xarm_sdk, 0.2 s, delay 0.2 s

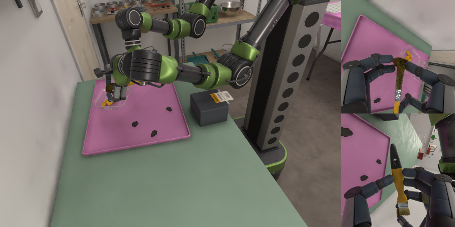R 609 225 1007, -15 85 -50, -25 46 85, 15, tips 0 -16 129, 12 16 130, -12 16 130. L 741 252 1013, 49 -37 -79, 15 -85 50, 19, tips 0 21 128, 12 -18 130, -12 -12 131. Base. Camera 663 900 1411, -14 -75 -64, -97 25 -7
right.set_servo_cartesian([609.0, 225.2, 1006.6, 120.6, 8.2, -165.2])
right.set_gripper_position(102)
right.move_thumb(0.0, -16.3, 128.6)
right.move_index(11.5, 15.8, 129.8)
right.move_middle(-11.5, 15.9, 130.3)
left.set_servo_cartesian([741.3, 252.4, 1013.2, 147.5, -21.3, 23.2])
left.set_gripper_position(125)
left.move_thumb(0.0, 20.7, 128.2)
left.move_index(11.5, -17.8, 130.4)
left.move_middle(-11.5, -12.2, 131.1)
base.move(0.0, 0.0, 0.0)

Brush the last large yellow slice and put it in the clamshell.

right.set_servo_cartesian([611.7, 226.9, 1008.5, 120.5, 8.2, -165.3])
right.set_gripper_position(1)
right.move_thumb(0.0, -4.5, 122.0)
right.move_index(11.5, 4.0, 123.0)
right.move_middle(-11.5, 6.6, 125.9)
left.set_servo_cartesian([740.8, 252.4, 1013.7, 147.6, -21.2, 23.1])
left.set_gripper_position(26)
left.move_thumb(0.0, 18.1, 127.2)
left.move_index(11.5, -15.2, 129.0)
left.move_middle(-11.5, -9.8, 129.1)
base.move(-0.2, 0.0, 0.0)
